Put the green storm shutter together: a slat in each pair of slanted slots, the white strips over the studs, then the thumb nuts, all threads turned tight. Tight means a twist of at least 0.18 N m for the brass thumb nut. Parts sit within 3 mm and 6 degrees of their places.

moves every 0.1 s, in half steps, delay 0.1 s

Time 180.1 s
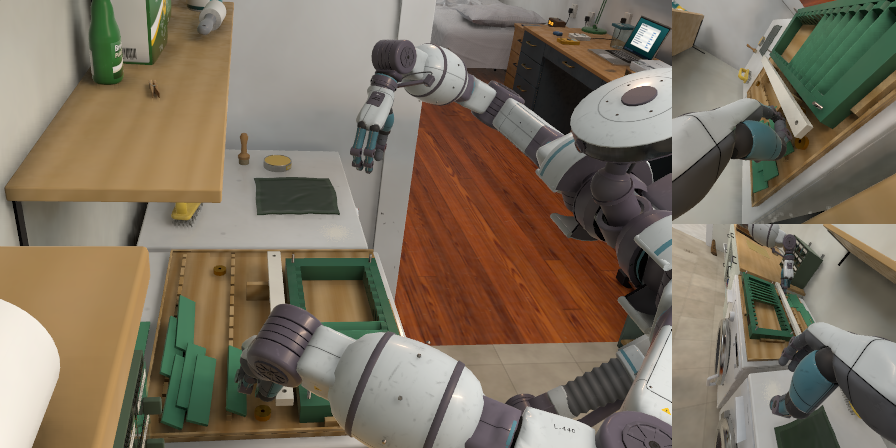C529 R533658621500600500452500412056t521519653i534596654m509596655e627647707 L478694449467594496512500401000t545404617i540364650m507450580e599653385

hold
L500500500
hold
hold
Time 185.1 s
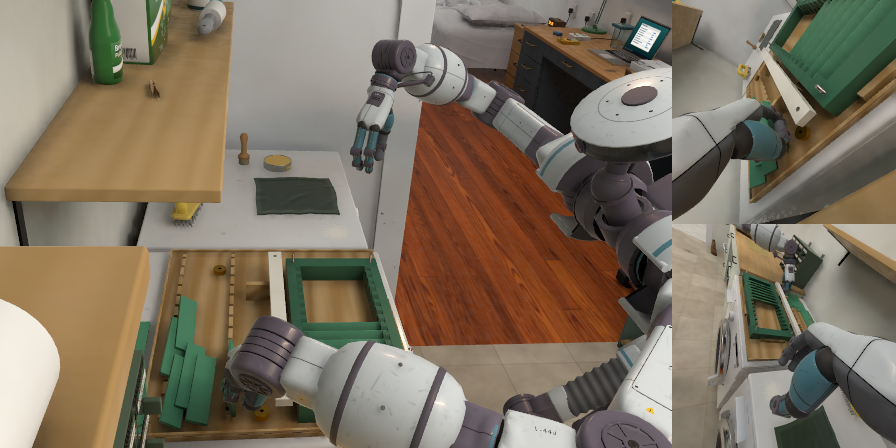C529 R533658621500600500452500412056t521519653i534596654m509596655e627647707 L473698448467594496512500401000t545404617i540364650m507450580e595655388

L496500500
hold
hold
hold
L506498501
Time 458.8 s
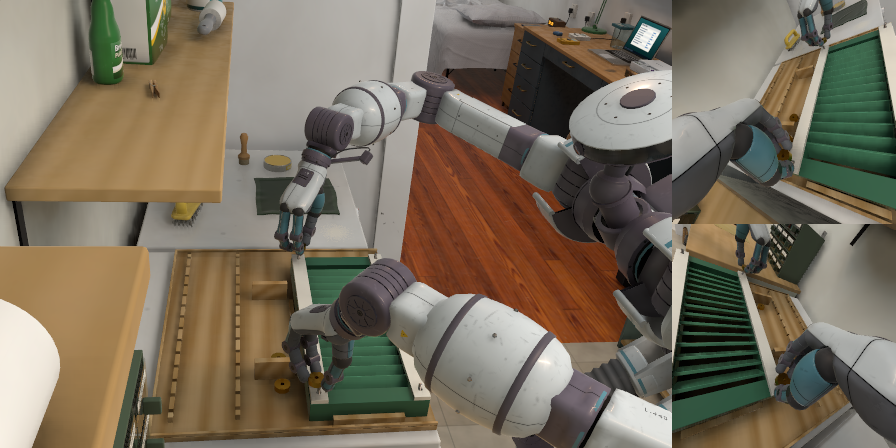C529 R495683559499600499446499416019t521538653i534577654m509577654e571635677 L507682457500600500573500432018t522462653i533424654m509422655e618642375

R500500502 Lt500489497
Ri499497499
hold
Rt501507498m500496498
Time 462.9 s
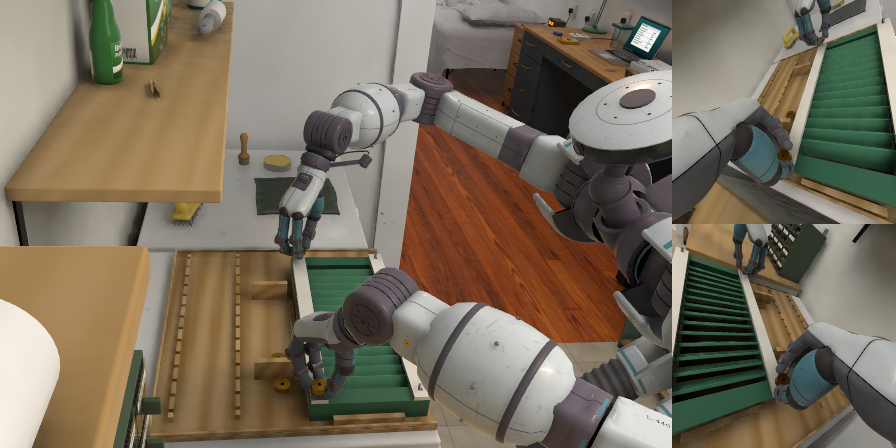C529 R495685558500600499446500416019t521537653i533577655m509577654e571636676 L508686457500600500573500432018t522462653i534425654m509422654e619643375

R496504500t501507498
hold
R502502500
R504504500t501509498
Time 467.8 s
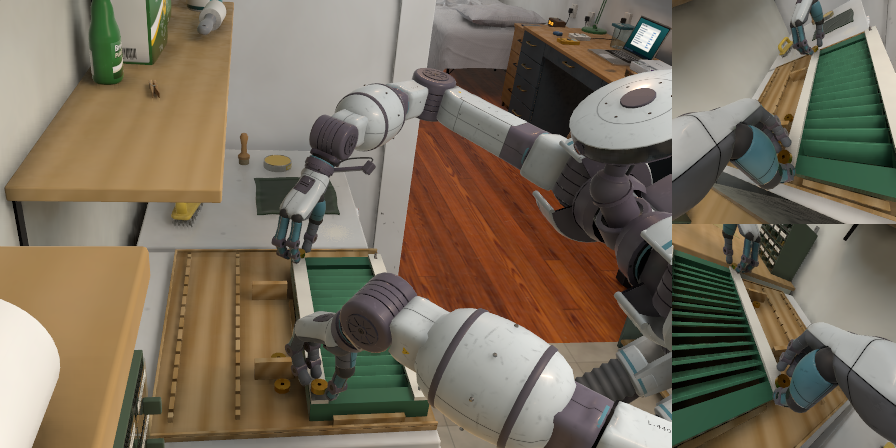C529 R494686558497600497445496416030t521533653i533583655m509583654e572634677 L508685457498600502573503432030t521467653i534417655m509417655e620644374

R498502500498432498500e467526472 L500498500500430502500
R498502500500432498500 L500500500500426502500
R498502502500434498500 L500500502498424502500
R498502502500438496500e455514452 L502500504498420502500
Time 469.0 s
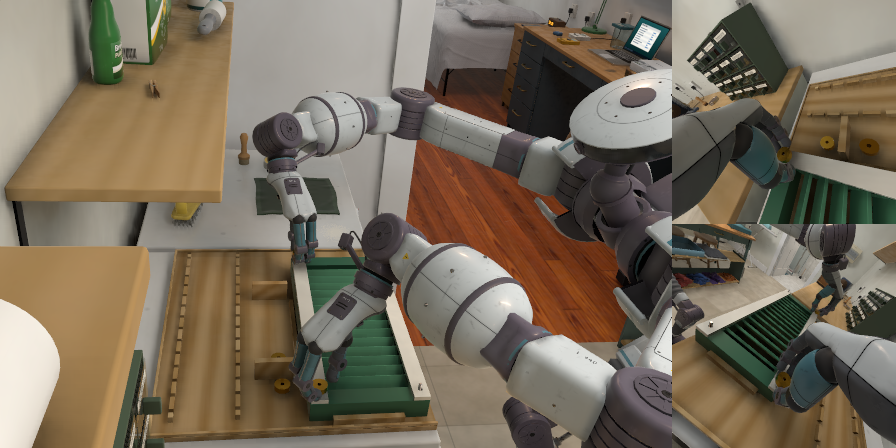C529 R494687558502600496531496405030t521533653i533583655m509583654e558642664 L509686458497600498566504575030t521467653i533417655m509416655e598637387

hold
R502496500t500501500i500499500m500499500 L500498500i500502499
R500494502500502500500t500505500i500496500m500496500 Lt500496501i500506500
Ri500495500m500495500 Lt500496500
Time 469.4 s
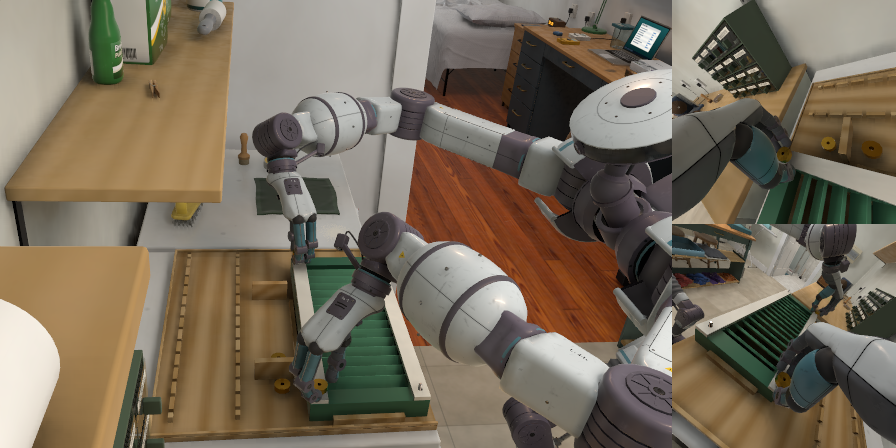C529 R494687558502600496531496405030t521533653i533583655m509583654e558642664 L508686458497600497565504576030t521467653i533417655m509416655e597636388

R500500500500504500500t500504500i500495500 L500500500498504500500t500495500i500499500
R502500500500516500500t501504499i500498499m500498499 L502498500498518500500t500498499i500501499m500502499
R502498498500534500500t501510497i499497498m500497498 L502498500500532500500t500494498i500504498m499505498
R504498498500556502500t502513496i499496498m499496498e539484543 L502498498502552500500t501488496i499508498m499508497e553504464
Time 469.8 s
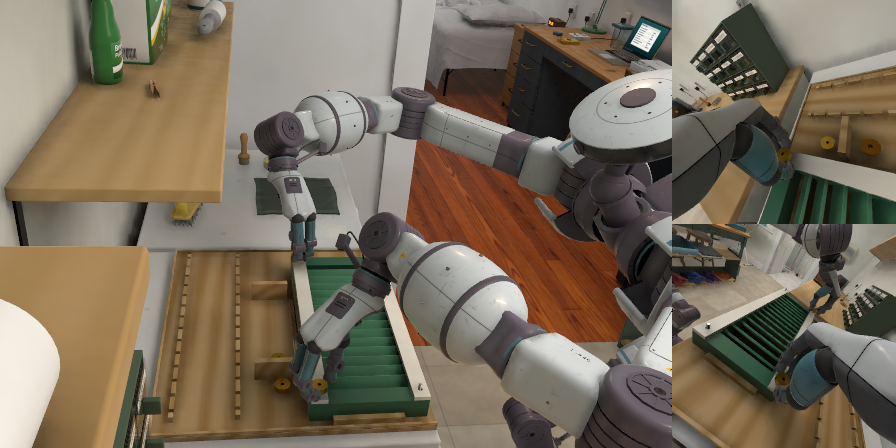C529 R494687559502600496525496403022t521537653i534579655m509578654e560642665 L508686458498600496569505572024t522463653i533419655m509417655e598636387

R504496498498572502500 L502498498502570500500t502482494i499511497m499510496
R504494497498576502500t502514496i499495499m499496498e547472546 L504496498502574500500t502482494m500510496
R502496496498572502500t503515496i499494499m500495498 L500496496502570500500m500510497e567512464
R502496496498570502500i499493499m500494498 L498496496502568500500t501484495
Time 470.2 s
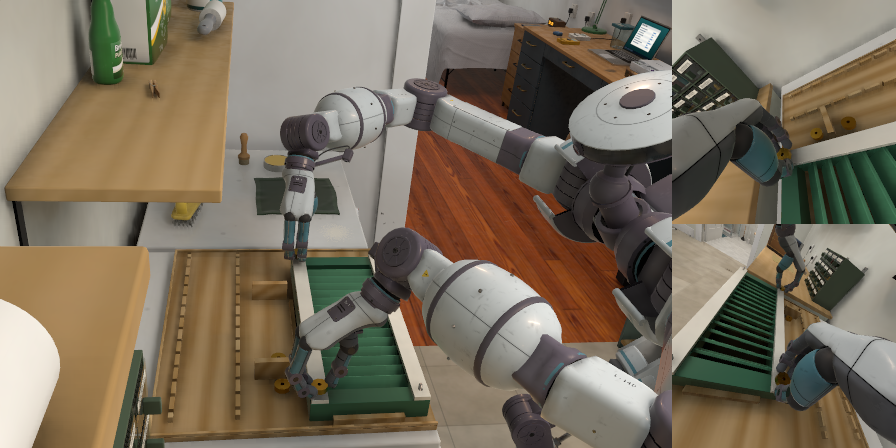C529 R494687559500600496477496403019t520538652i533578654m508577653e568638674 L509686458497600497594504534017t522459651i534422654m508419654e610639379

R502496496498568502500m500495499 L498498498502566500500t501484495m500509497
R502500496500566502500i500494498 L500500498502564500500t500485495i498507498m500508497
R502496496500566502500t503513497i500495499m500496499e502486498 L498498500504562500500t500487496i498506498m500507497
R502496496500566502500t503511497i500496499m500497499 L498498500504562500500t500488497i499505499e515506494
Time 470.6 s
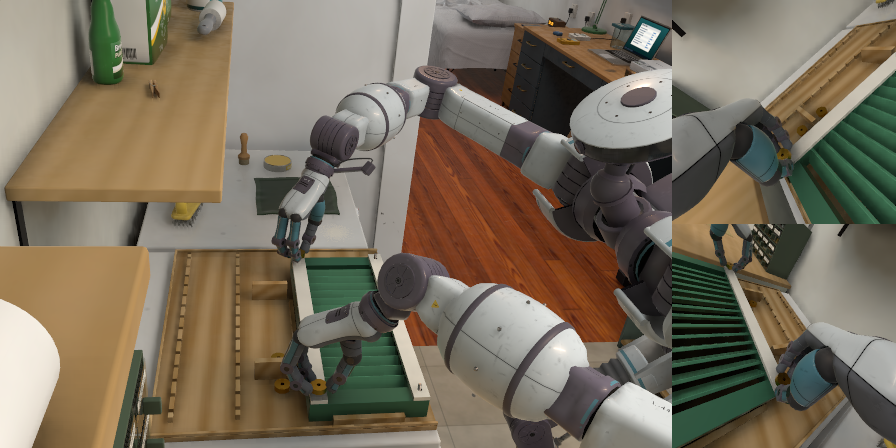C529 R494687559498600496432496426018t520538653i533577654m509577654e573631678 L508686457496600499599503485017t522459652i534423654m508420654e620642374

R502496496500568502500t503510498i499497499m500497499 L500498500502566500500m500506498
R502496496502572500500t504508498i499497499m500497499 L500498500502568500500i499504499
R503498494502574500500t503507498i499498499m500498499 L498498500502572498500t501488496i499503499m500505498
R501498494502576502500e453470442 L498500502500574498500t501489497e462512516
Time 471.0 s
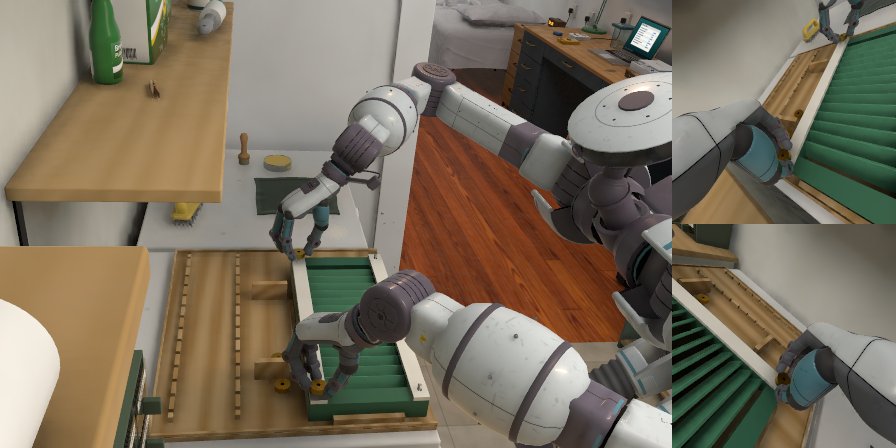C529 R495687559496600498405496469019t520538653i533578654m509578654e570629674 L508686457496600501580504440018t521460652i534424654m508421654e622644373

R501498494502580500500t503506499 L498500502500576498500t500491497i500502499m501504498
R501498494502582500500t503508498i500497499m500496498e442466416 L498500502500578498500m501503499
R501502494502574500500t503510498i500496499m500495498 L500502502500570496500t500490497
R500500496504556500500t503509498 L500500502500554496500t500488497e450504526
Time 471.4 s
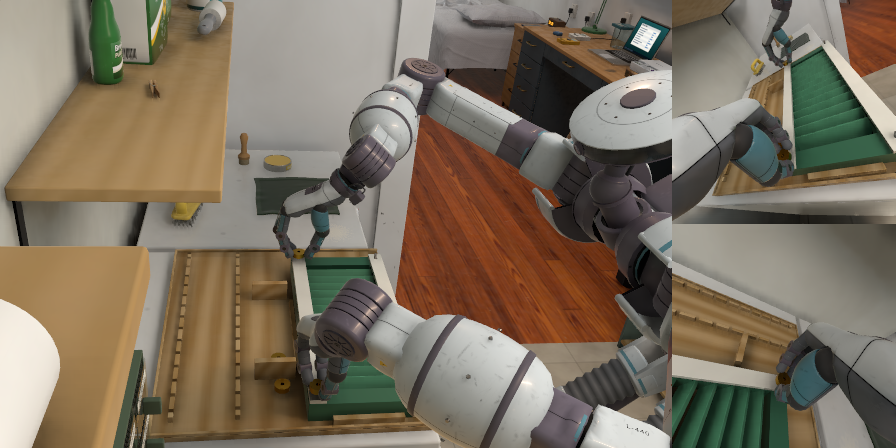C529 R495687558495600500404496528019t520539652i533579654m509579654e560623661 L508686456497600503535504407018t522461652i534424654m509421654e613647377

R500500496504536500500i499495499 L502502504500536498500t500487496i499503499m500504498
Rm500494498 Lt500485496i499504499m500505498
R500500498502504498500
L502500504498502498500
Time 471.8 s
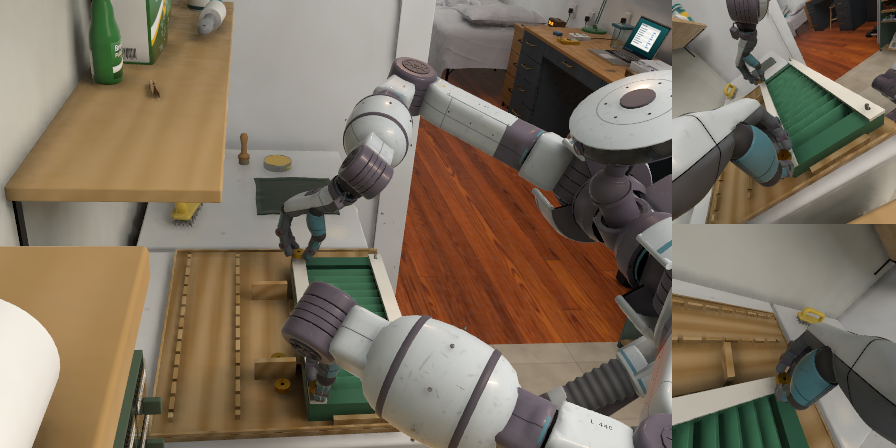C529 R495687558495600502416494554019t520539652i533578654m509579654e555621652 L508686456498600505508505400018t522461652i533424653m509421653e607648381

hold
Rt503507498i499496499m500495498 Lt500487497m500505499
Rt502504499i500498499m500497499 Lt500493498i500502499m500503499
Rt500501500i500499500m500499500 L502502504498498498500t500499500i500501500m500501500
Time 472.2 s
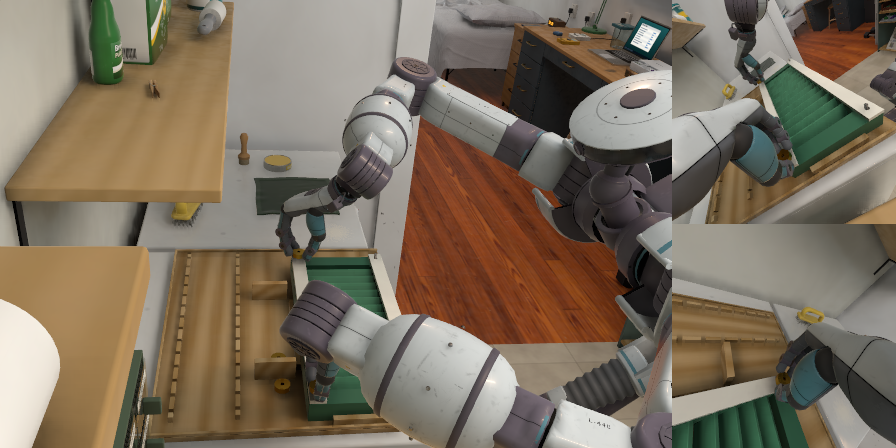C529 R495687558495600502416495554019t521539652i533579654m509579654e554621652 L508686456499600504508504400018t522461653i533424654m509421654e606648381

R500500498500492500500t500499500i500501500m500501500 L502502502498490498500t500500499i500499500m500499500
R500498500500476500500 L504498502500476500500t500500499
R500496500500456500500t500499500i500501500m500501500e529506546 L504498502500458500500i500498500m500498500
R502496502500436500500t500499500i500501500m500501500 L503498504500438500500t501500500i500498500m500498500
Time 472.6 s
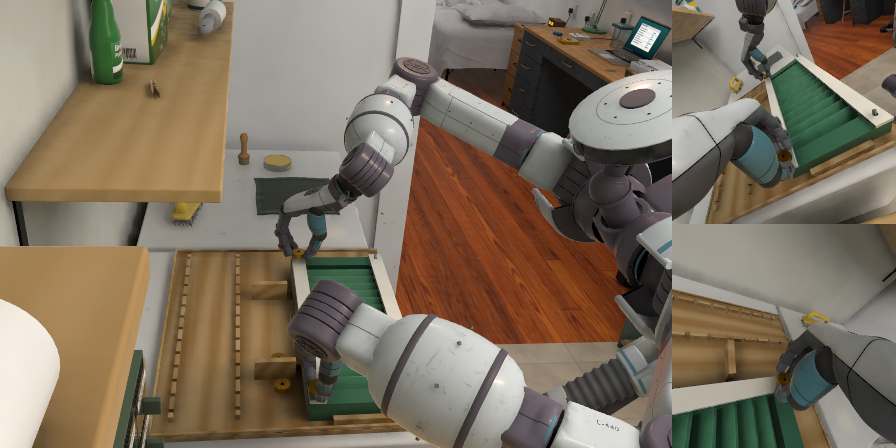C529 R495687558495600502410495543022t521538653i533580654m509581654e556622654 L508686457499600504521504402022t522464652i534423654m509420654e608648380

R502496504500424500500t500497500i500502500m500503500e553522575 L504498502500426500500t501500500i500498500e557480475
R500498504498420500500 L504496502500426500500
R498498504498422500500e553518565 L502498502500428502500
R496498503498426500500t501498500i500501500m500500499e546506550 L500502502500428502500
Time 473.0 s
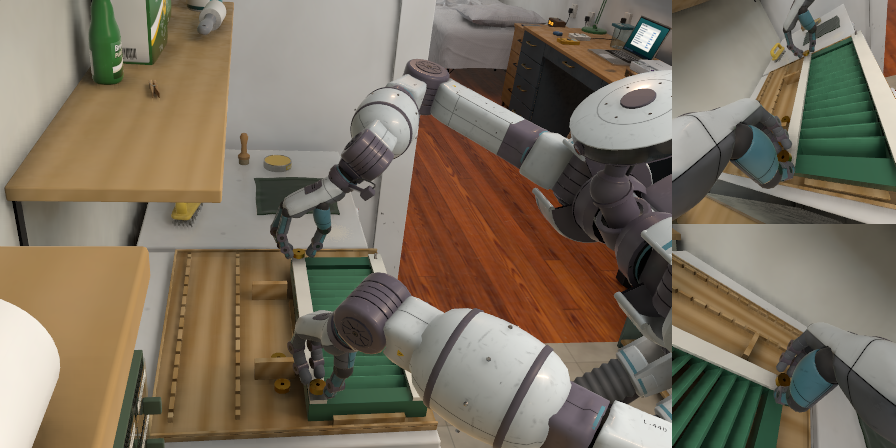C529 R495686558495600500401495489027t520535653i533582654m509583654e565626668 L508685457498600502567503426024t522464652i534421654m509418654e618644375

R496498502498428500500i500501500m500499500 L500500500500430502500t500501500i500499500
R496498502498430500500i500501500 L502500500500432502500i500498501
R496500502496432500500e517522522 L500500500500434502500t499502501
R498500502496432500500 L500500500498434502500
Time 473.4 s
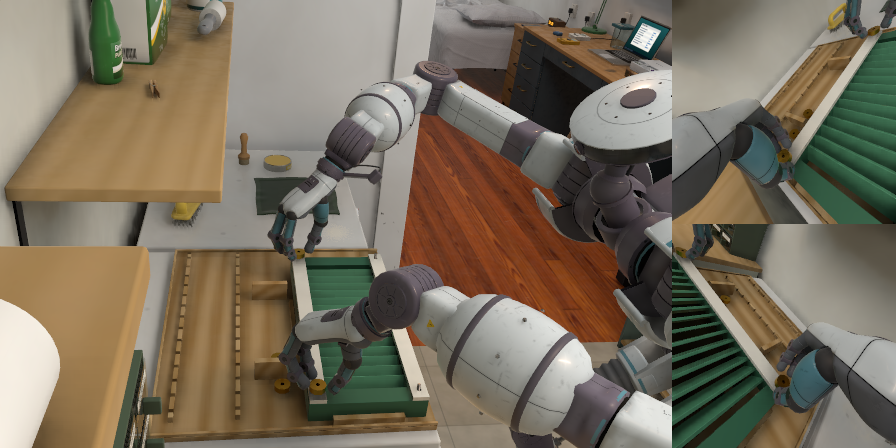C529 R494686558496600498420496440029t521534653i533583654m509583654e572628676 L508685457496600501595504469025t522465652i534420654m509418654e623641373

R498500500498434500500t500499500m500501500 L502500502498436500500
R498502502500434498500 L502502502498436500500
R498502502500432498500 L500502500498434500500
R498502500498432498500 L500502502498432500500
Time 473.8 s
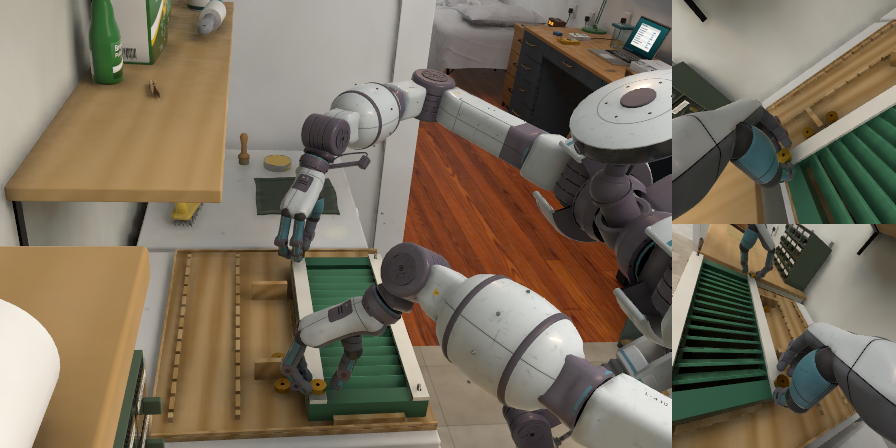C529 R494686558498600496459496409030t521533653i533583654m509584654e572634677 L508685457496600500599504516028t521466653i534419655m509417654e617640376

R498502500498428498500 L500502502496428500500i500500499m500502499e431482538
R498504502500420498500 L500504502496424500500
R498504502500428498500 L500504502496432500500m500503499
R498506500500448498500e463510457 L500504502496448500500m500504499e443492537
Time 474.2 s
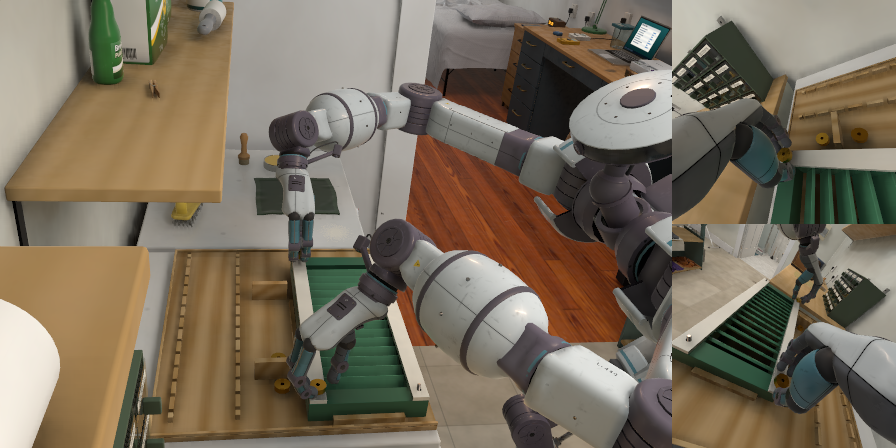C529 R494686558500600495513495401030t521533653i533583654m509584654e564641670 L508685458496600498577504564029t521466653i534418654m509416654e604637383

R500502500500470498500 L502502500496470500500
R502498500502488498500 L504500500498488500500
Lm500503499
hold
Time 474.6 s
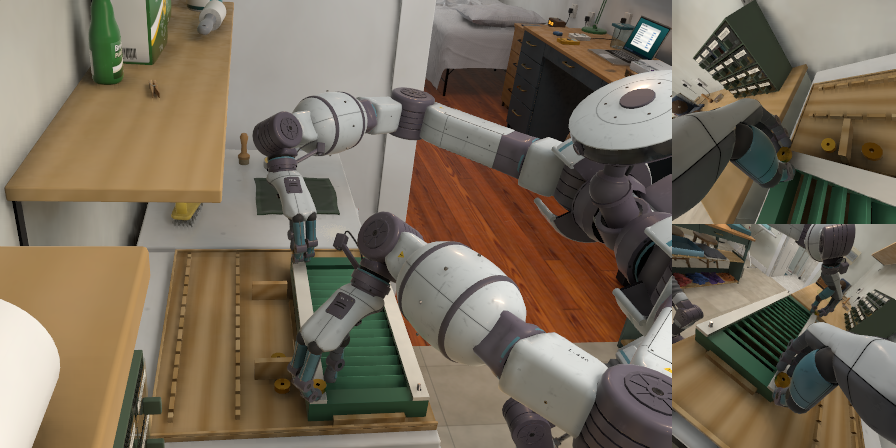C529 R494687558502600495531495405030t521533653i533583654m509584654e559642664 L508686458497600497564505577028t521466653i534418654m509417654e597637388

R500500500500500500500m500499500 Lt500499500i499498501m500501500
Rt500503500i500496500m500496500 L502500502498500498500t500496500m500500501
R502500502t500504500m500495500 Lt500496499i499500500m500501500
R500502502500502500500i500496500m500495500 Lt501489497i500505498m499505498
R500502502500504500500t500503500i500497500 L500500500500502498500t502482494i499510497m499510496
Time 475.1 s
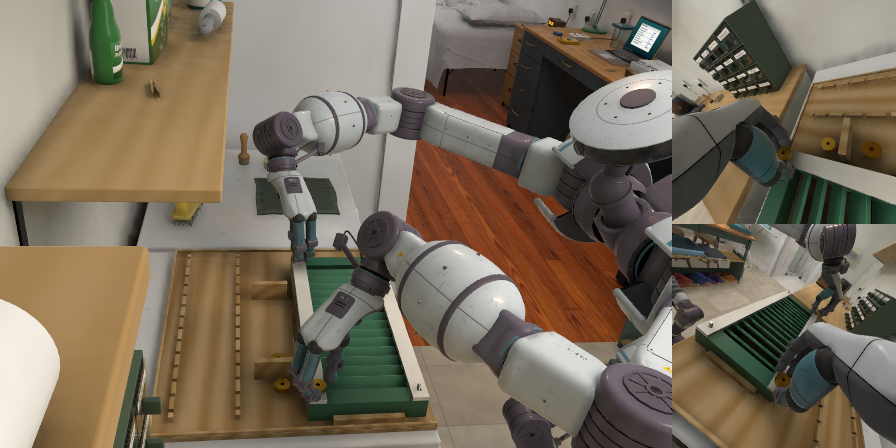C529 R494687558502600496531495405025t521535653i533580655m509581655e559642664 L508686458498600496564505577027t522464653i533416655m509416655e596636388

R500500500500514500500t500499500i500499500m500499500 L502500500500512498500t502480493i499511497m499511495
R502498500500528500500t501508498i499496499m500496498 L502498500500526500500t501484495
R504498498500548500500t501514496i499493498m500493497e534488536 L502498500500548500500i499510498m500510497e544502467
R502496498500568500500t501511497i499494498m500495498 L502498500502566500500
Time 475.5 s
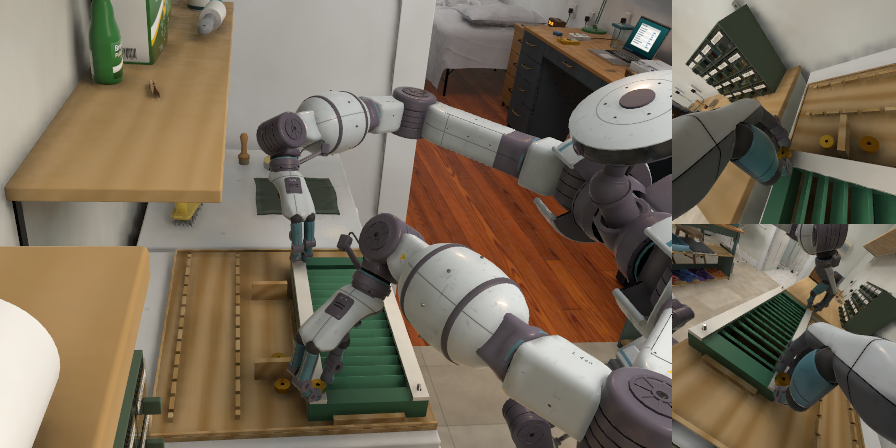C529 R494687558502600496520496402022t521536653i534579655m509578654e561642666 L508686458498600496571504570018t523457651i533418654m508419653e599637386

R504496498498576502500t502512497e547472546 L502496498502572500500
R504496498498574502500 L502498498502572500500
R502496498498570502500t503514497i499494499m500495499 L500498500502570500500e562510467
R500496498498568502500m500495498 L500498500504566500500
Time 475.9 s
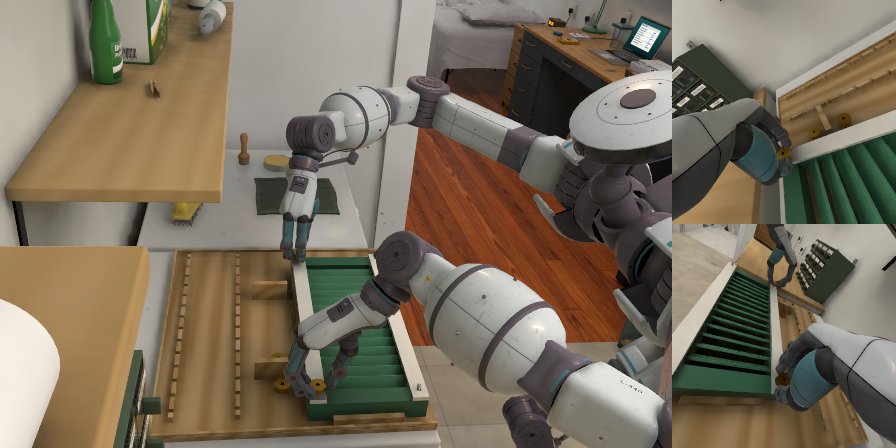C529 R494687559500600496468496405019t520537652i533577654m509576654e570637675 L509686457497600497597503526018t521457651i534419654m509419654e612640378

R502496496498566502500t504513497 L500498500504564500500t502486495i499507498m500509497
R502498496500566502500t504511498i500497499m500497499 L500500500502562500500m500508497
R502496498500566502500t504509498i500498499m500498499 L500498500502562500500t503487496i499506498
R502496496500568502500t504507498i500499499 L500498500504566498500
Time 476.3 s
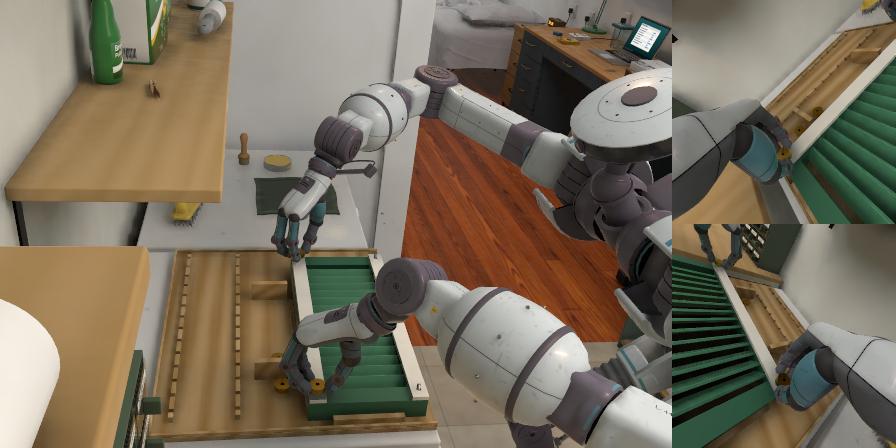C529 R494687559498600496426496433019t520537653i533576654m509576654e573631678 L508686457496600499597503477018t521458652i533420654m509420654e621642374

R502498496500570502500t504506499 L500498502502570498500e498506500
R503498494502574500500t503505499m500498499 L500500502502572498500
R502498496502576500500t503506499e454472444 L500500504502572498500
R501498494502578500500t503507499m499496499 L500500504502574498500
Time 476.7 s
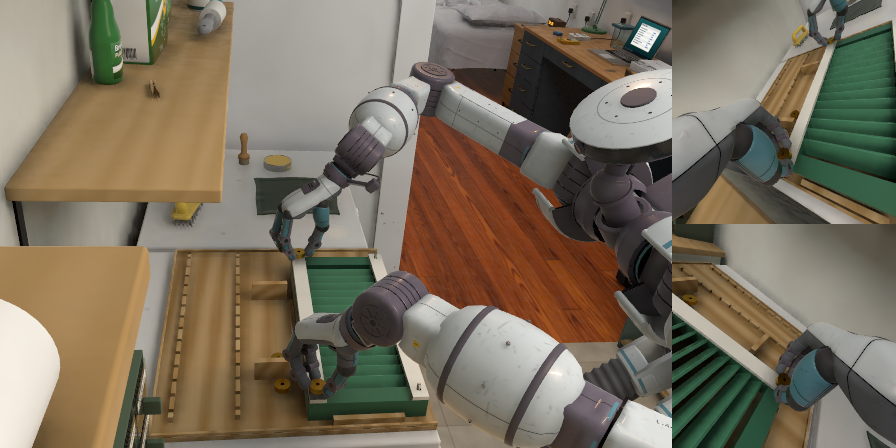C529 R494687559496600498402496479020t521537653i534577654m509578654e569628673 L508686456497600501574503432018t522459652i533420653m509420654e621644374

R501500494502580500500t503508498 L502500502500578496500t502485495i499504499m500505498
R500500496504578500500t503508498i499497500m499494498e443474419 L502502504500576496500e440512529
R500500496504562500500m500494498 L502502504500560496500
R500500496504542500500 L502502504500542496500
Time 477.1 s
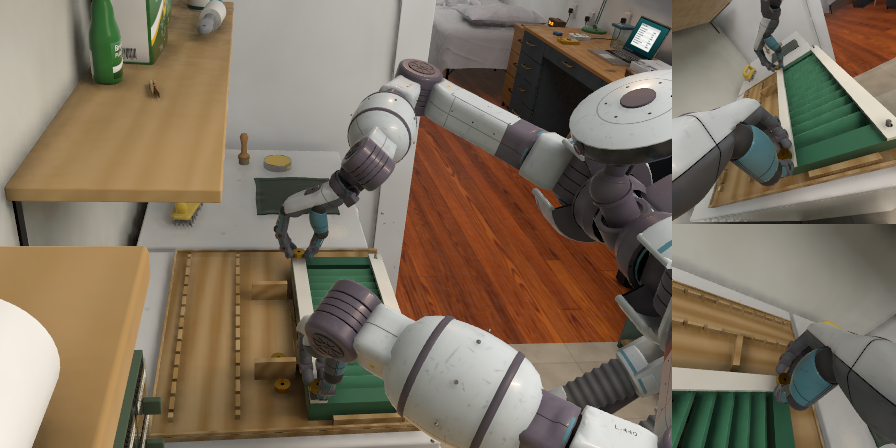C529 R494687558495600500407496536019t522538653i534577654m508578655e558623659 L508686456498600503527504404018t522460652i533421653m508421653e611648378

R500500496502522500500 L503502504500522496500t501484495i500505499
Rt502506499i500498499m500496498
Rt502505499 Lt501483495
Rt502504499 Li499504499
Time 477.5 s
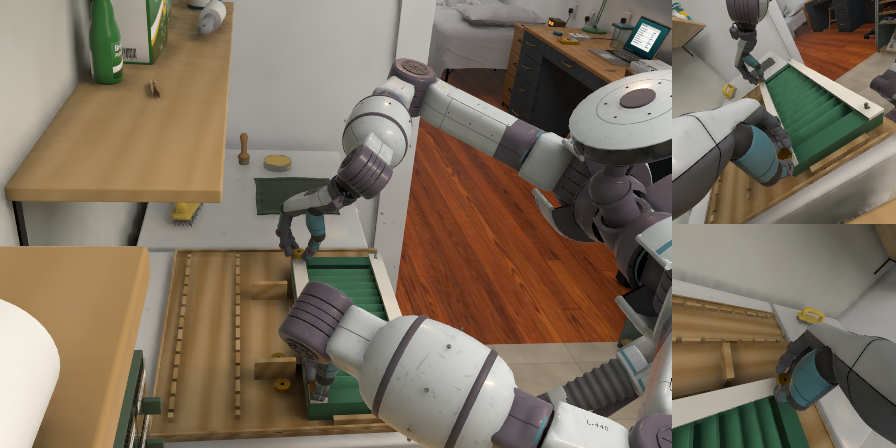C529 R494687558495600502416495554019t522538653i533577655m509578655e554622653 L508686456499600504508504400018t522460652i533421654m508421653e606649381

R500500498t501503499m500497499 L503502504t501488497i499503499m500503499
Rt500501500i500499500m500499500 Lt500496499i500501500m500501500
R502500498500496498500t500499500i500501500m500501500 L503502504498496500500t500501500i500499500m500499500
R502498500500482498500e512494516 L503500504498482500500
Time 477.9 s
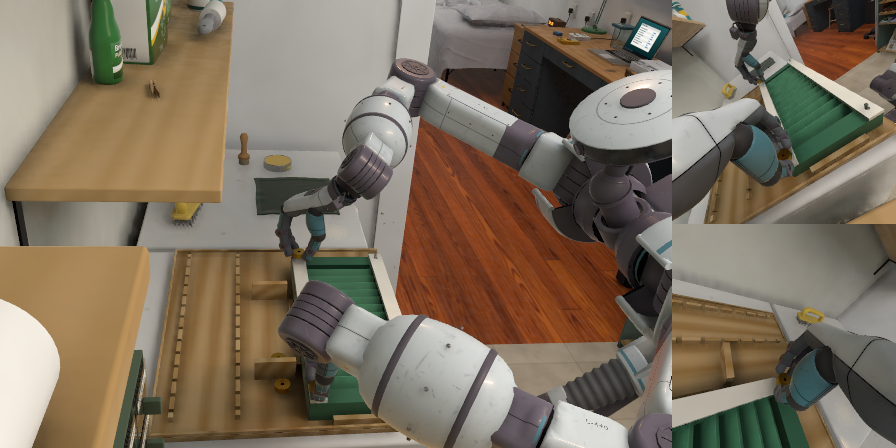C529 R494687558495600502416495554020t521537653i534577654m509579655e554622652 L508686456500600504508504400019t522461652i533421654m508421654e606649381

R502496500500464500500t500499500i500501500m500501500 L504498502500464498500i500498500m500499500
R502496502500440500500t500499500i500501500m500501500 L504498502500444498500t501500500m500498500e547484476
R500498504500424500500t500497500i500503500m500503500 L505498505498428500500i500499500m500499500
R500498504498422500500e553528575 L505496505498424502500t501499499i500501500
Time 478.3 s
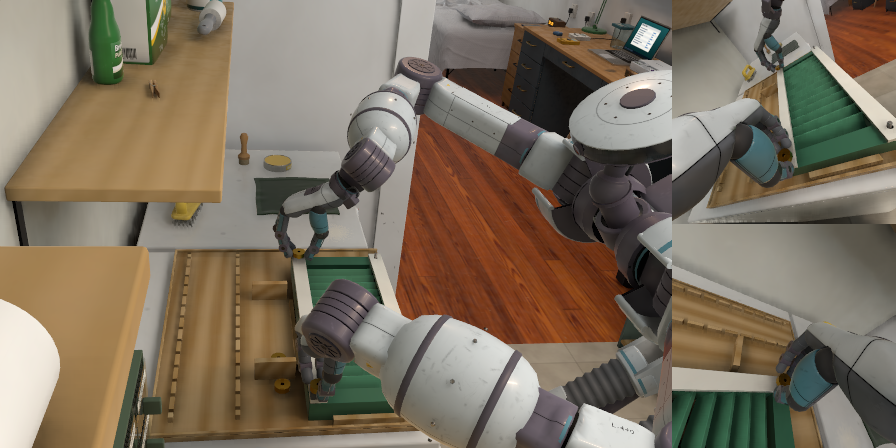C529 R494686558495600501403495523023t521536653i534579654m508581655e559623660 L508686457499600503539503408023t521463652i533419654m508419654e612647378

R500498504498424500500e552522567 L504498502500426502500t501498499
R498498502498424500500i500502500e548514554 L500500500502426502500
R496498502498428500500i500502500e539512543 L500500500500428502500
R496500502498430500500t500499500 L502500502500432500500
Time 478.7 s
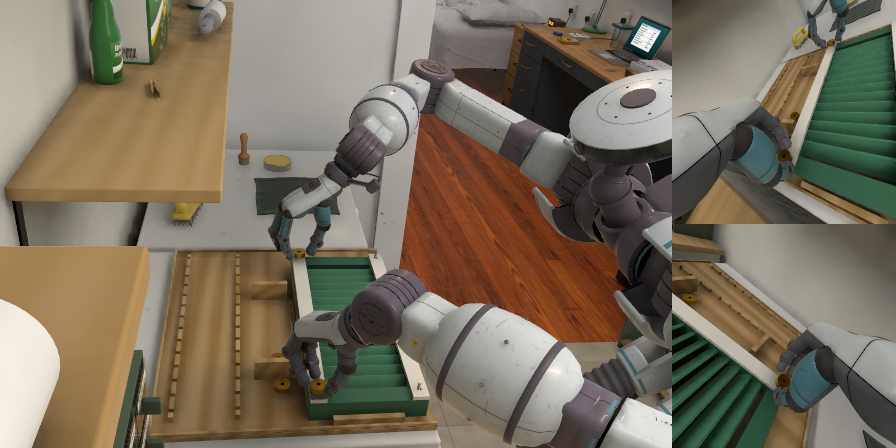C529 R494686558496600499406496466028t521534653i534582654m509583655e569626673 L508685457497600502582503443023t522463652i533420654m508419654e621643374

R496500502496430500500 L500500502500432500500
R498502504496432500500e512520516 L500502502498434502500
R498500502498434500500 L500502502498436502500
R498500500498434498500e486538496 L500502500498434500500
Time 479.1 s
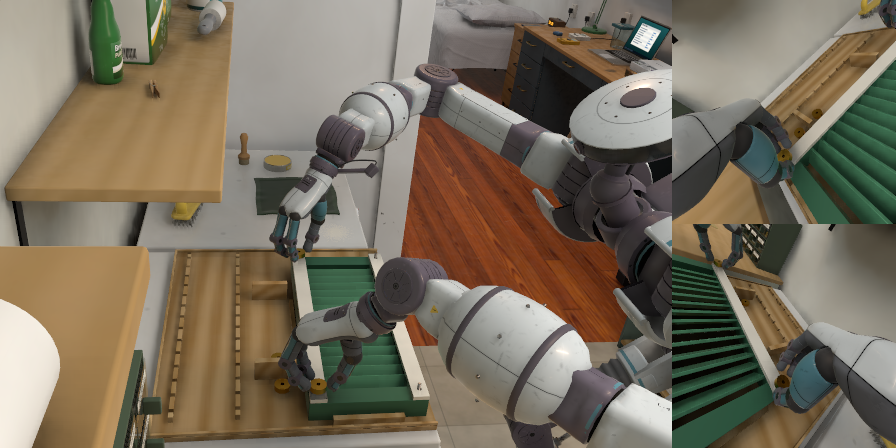C529 R494686558496600497435495424030t521533653i534583654m509583655e573630678 L508685458496600500599504488022t522462652i533420654m508419654e621641374

R498502500498434498500 L500502500498432500500
R498504502500432498500 L500502502496434500500
R498502502500428498500e462524465 L502502502496430500500m500502499
R498504500500422498500 L502502502496424500500
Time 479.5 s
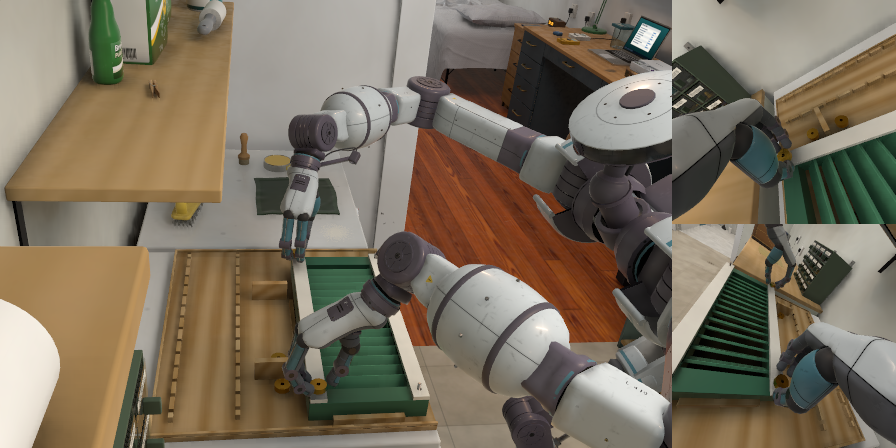C529 R494686558499600496480495402030t521533653i534583654m509583655e569638675 L508685458497600499593503536022t522462652i533420654m508417654e612639378

R498504500500426498500 L500504502496428500500
R500508500500442498500 L500506500496442500500m500504499
R500504500500464498500e470504466 L500504500496462500500m500504499
R502500500502484498500 L502502500498482500500m500505499e480498514
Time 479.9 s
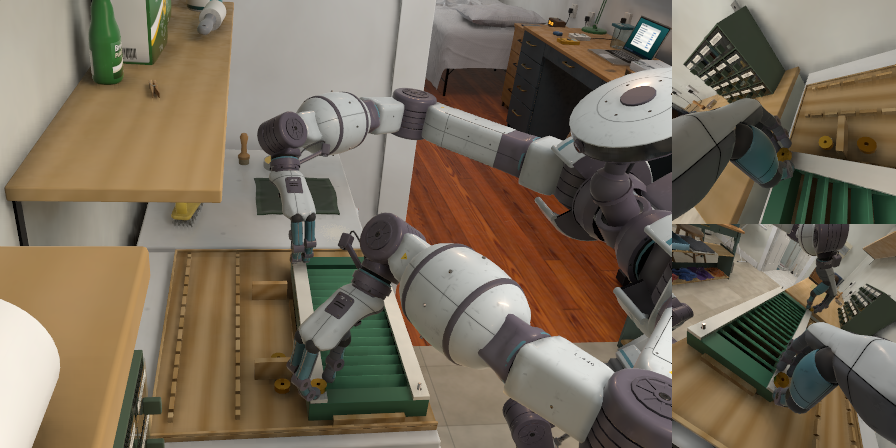C529 R494687558501600495527495404030t521533653i534583654m509583655e560643666 L508686458498600497568504574022t522462652i534419654m508418654e598637387

L504500500498494500500
L504498500
R500502500500500498500 Li500502499
R500502500
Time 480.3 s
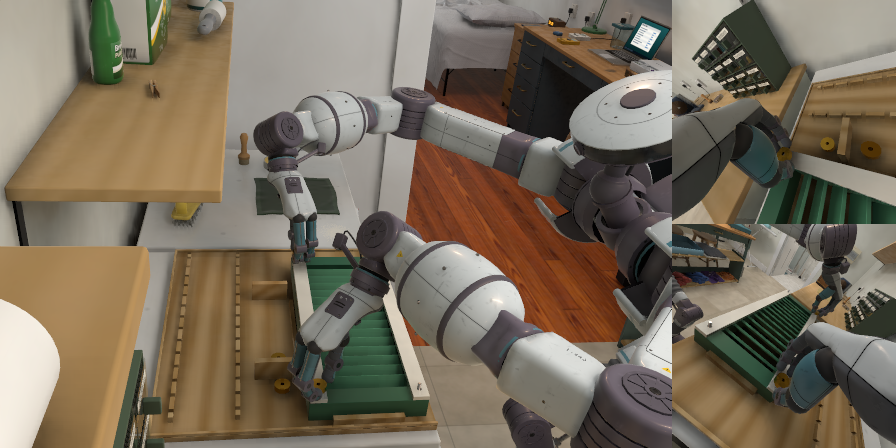C529 R494687558502600496531495405030t521533653i534583654m509583655e559642664 L508686458498600496564504576022t522462652i534419654m509418654e596637388

hold
Rt500502500i500497500m501496499 Lt499502502i500498501m500499501
R502498502t500504500i500495500m501494499 L504498500500500500500t499500502i500497501
Lt499504501
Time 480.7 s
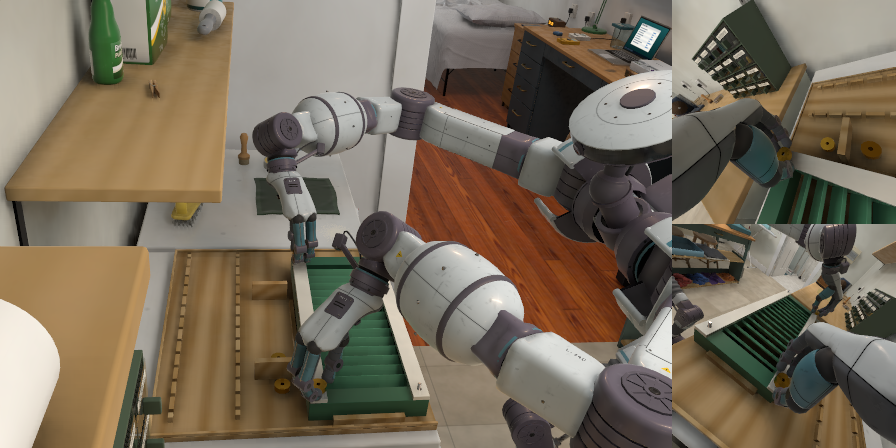C529 R494687558502600496531495405028t521533653i534582654m509582655e559642664 L508686458498600496565504576024t522463653i534418654m509418654e596637388

R500498500500502500500t500504500i500497500m500497500 L502500500500500500500t500497499i499502500m500503499
R500500498500510500500t500501500i500499500m499500500 L500500500500508500500t501490497i499506499m500507498
R502500498500524500500t501508498i499497499m499497499 L502500498500522500500t502481494i498510497m500510496
R502498498500542500500t501512497i499495498m499495498 L504498498502540500500t502481494i499511497m500511496
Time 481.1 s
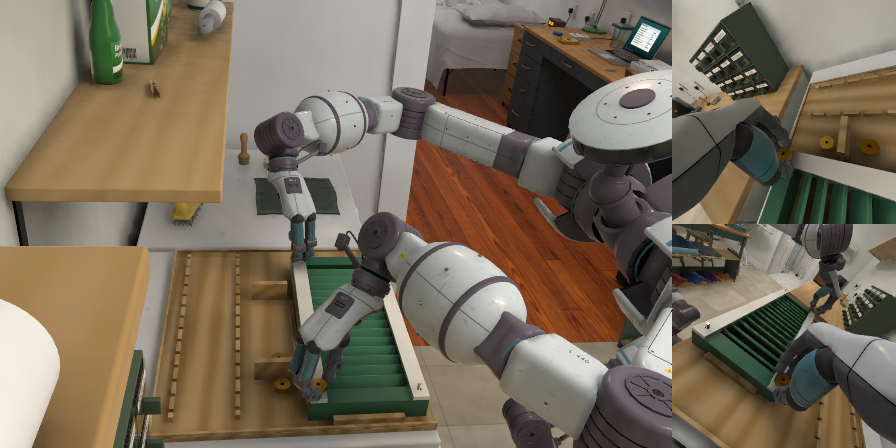C529 R494687559502600496526495403022t521535653i534578655m509578654e559642665 L508686458498600496568504573020t522459652i534418654m508419654e597637388

R504496498500562502500e543482546 L502498498502560500500t501485495m500511496e561506459
R504496498498574502500t502512497 L502496498502572502500t501485495
R504496497498576502500t503514497i499494499m500496499e547468544 L502496496502572502500t501487496i499508498m500509497
R502496496498572502500 L500498498502570500500t501485495i498508498m500510496
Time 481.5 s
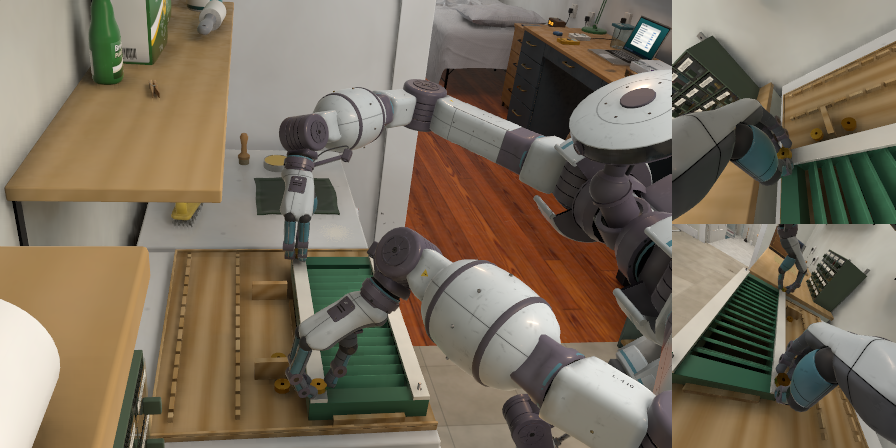C529 R494687559500600496479496402019t519537653i533577654m508575653e567639673 L509686458497600498593504536017t522458652i534420654m509420654e608639380

R502496496498568502500t504514497 L500498498502566500500t501486496
R502496496498566502500t504512497i499496499m500498499 L500498498502564500500t501486496i498506499m500509497
R502496496498566502500t504510498i500497499m500499499 L498498498502562500500t501487496m500508497e534508484
R502496496500566502500t505508498i500498499 L500498500504562500500t501488496i499505498
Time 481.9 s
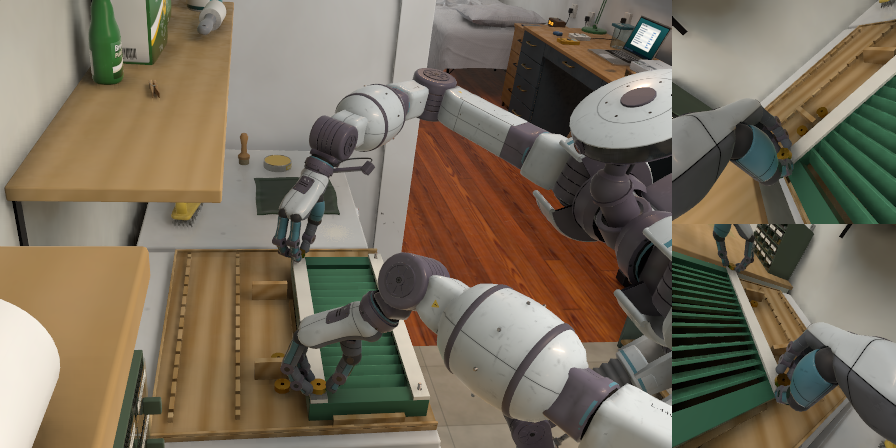C529 R494687559498600496434496425019t519536653i533576654m508575654e573633678 L509686457497600499599503486018t522459652i533421654m508420654e619642375

R502496496500566500500t505507499i500499500m500499500 L500498500502564500500t501489497i500504499m500506498
R502496496500570500500t504505499e481476477 L498498500502568500500t502490497i500503499
R502498496500574502500t503506499 L500498500502570500500
R503500494502576502500t502505499e458472451 L500500500502572500500m500505498
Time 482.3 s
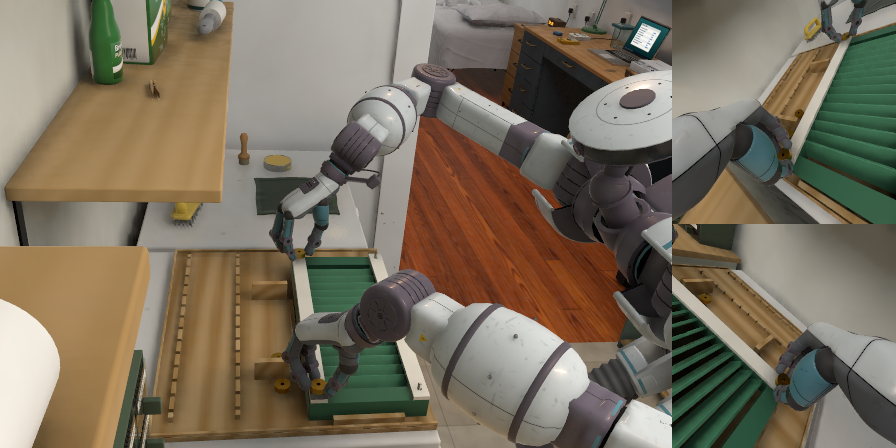C529 R494686559496600497405496468020t521536653i534577655m508577654e572630676 L508686457496600502581504441018t522460652i534421654m508421654e622644373

R503502494502578500500t502504499i500500499m500498499 L500502500500574498500t501490497i499502499
R500500496502580500500e446470429 L500500502500578498500
R500502496502580500500t501502500 L500502502500578498500
R500500496504568500500t501504499i500498500m500496498e451478425 L500500502500564496500t501489496i500503499e442508529
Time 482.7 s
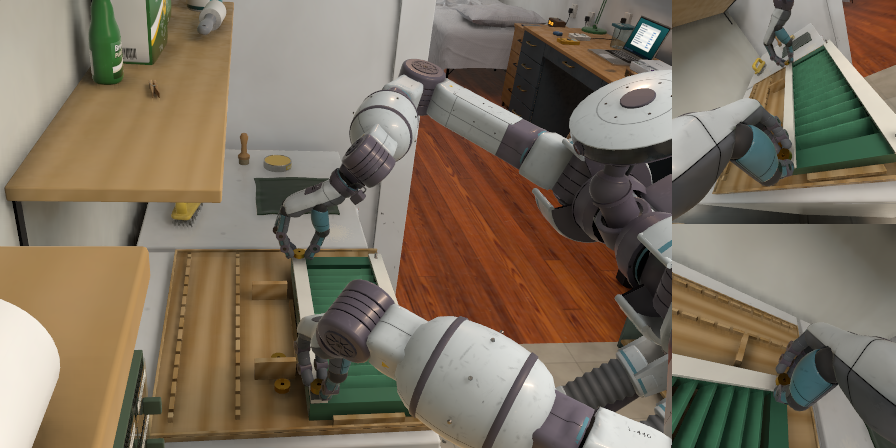C529 R495687558495600499403495525020t522537653i534577654m509578655e562625664 L508686456497600504537504407019t522460652i533421654m508421654e615647376

R500500496504550498500t502508498i499496499m500494497 L500502502500548496500t501487496
R500500498502528498500i499497500m500493497 L502500502498528498500t500486496i499504499m500505498
L504500502498510498500t500485496i499505499m500506498
R502500498t501508498
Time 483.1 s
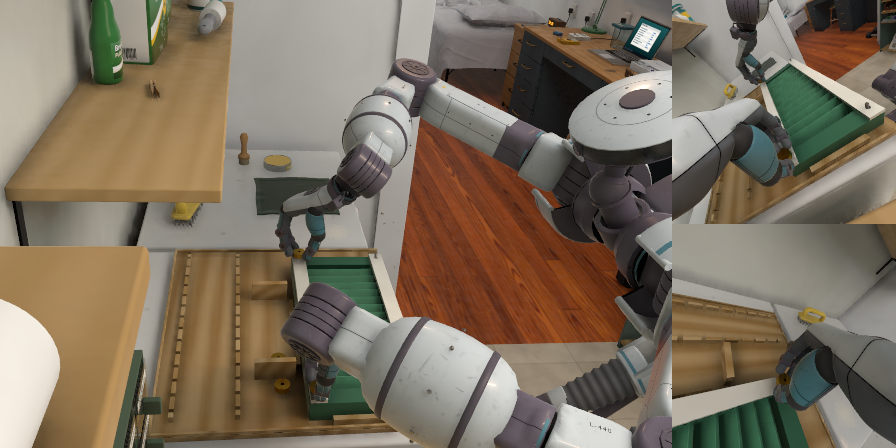C529 R494687558495600501416495554019t522537653i533576654m509578654e555622653 L508686456499600505508505400018t523460652i534421654m508421654e607649381

hold
Rt500507498 L500500500500500500500t500486496i499504499
hold
hold
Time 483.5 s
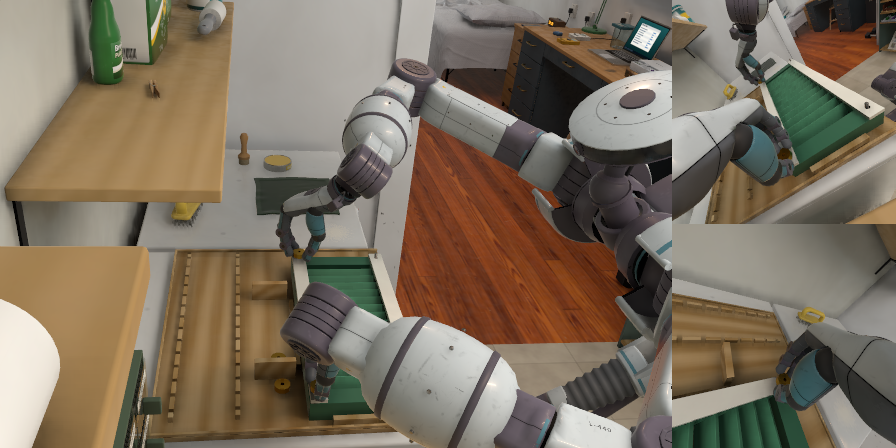C529 R495687558495600502416495554019t522538653i533577654m509578654e555622653 L508686456498600505508505400018t522460652i534421654m508421654e606649381

hold
Rt500506499m500494498
Rt500503499i500499499m500497499 L502502502498498498500t500494498i500502499m500503499
R500500498500496500500t501500500i500501500m500499500 L503502504498496498500t500501500i500499500m500499500
R502500498500482500500t500499500m500501500 L503500504498484498500
R502498500500466500500 L504498502498466498500
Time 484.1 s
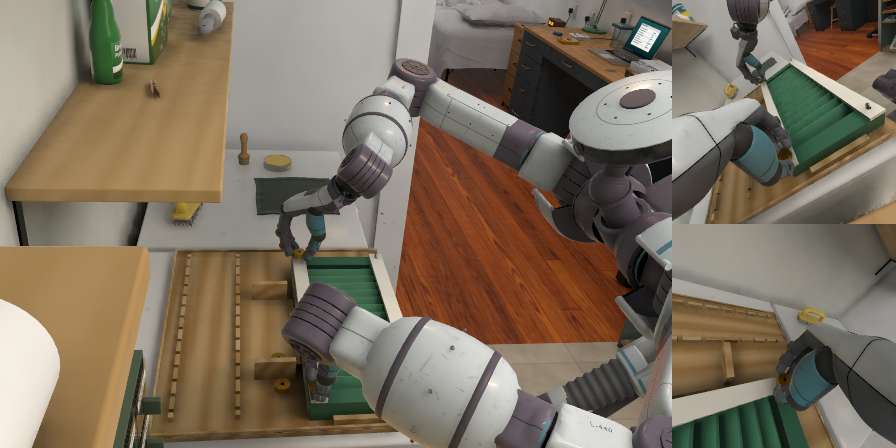C529 R494687558495600502415495553020t522537653i533577654m509579654e555622653 L508686456499600505509505401019t522461652i534421654m508421654e607649380

R502496502500444500500t500499500i500501500m500501500e536510553 L504498502498446498500t500499500i500498500m500499500
R502496502500426500500t500498500i500502500m500501500 L504498502500430500500t501500500i500498500m500498500
R502496504498420500500t500497500i500503500m500503499e553524575 L505496505500424502500t501501500m500498500e556480473
R498498504498422500500 L503498504500424502500t501500499m500498500
